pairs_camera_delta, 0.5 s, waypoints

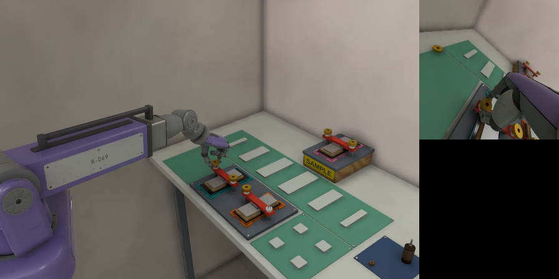R 20 75 1264, 7 87 50, 83 -33 46, 5, tips 15 28 122, 16 64 122, 7 33 70, -8 29 64, -17 31 56. Base. Camera 766, -7 -86 -50

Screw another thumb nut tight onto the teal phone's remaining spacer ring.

position x=-2 y=+2 z=+0 rotation rx=-0.1 ry=+0.4 rz=+0.2 grip=+1 thumb thumb_x=+0 thumb_y=-1 thumb_z=+0 index index_x=+1 index_y=+1 index_z=+0 middle middle_x=+0 middle_y=+0 middle_z=+0 ring ring_x=+1 ring_y=+0 ring_z=+0 little little_x=+0 little_y=+0 little_z=+0 | base forward=+0 left=+0 turn_left=+0.0
